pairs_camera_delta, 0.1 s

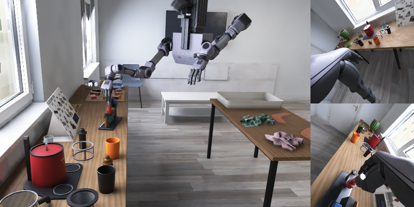R -337 -32 1979, -4 97 24, -12 24 -96, 15, tips 15 30 124, 22 61 125, 5 61 126, -12 43 56, -28 40 51. L 250 -142 1717, -3 96 28, 62 -20 76, 96, tips 15 12 123, 26 -105 124, 5 -106 125, -16 -106 122, -40 -102 103. Base. Camera 743, 3 -96 -28

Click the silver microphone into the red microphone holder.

R: position x=+1 y=-11 z=-2 rotation rx=+0.2 ry=+0.0 rz=-0.1 grip=-1 thumb thumb_x=+0 thumb_y=+0 thumb_z=-1 index index_x=+0 index_y=+1 index_z=-1 middle middle_x=+0 middle_y=+1 middle_z=-1 ring ring_x=+0 ring_y=-1 ring_z=+1 little little_x=+0 little_y=-1 little_z=+0 | L: position x=+0 y=+0 z=+0 | base forward=+0 left=+0 turn_left=+0.0
